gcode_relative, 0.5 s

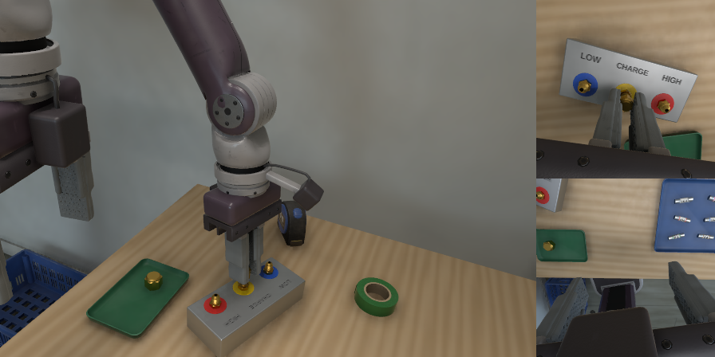R 427 -156 225, 0 0 -100, 0 -100 0, 94. L 566 32 71, 10 -6 -99, -50 -87 1, 14. Camera 629 -383 434, -10 88 -47, 98 16 10

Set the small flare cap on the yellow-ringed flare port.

T1 G91 G1 X-0.1 Y-0.4 Z0.0
T2 G91 G1 X-0.6 Y0.4 Z-5.7 A0.0 B0.0 C0.0 S0.4
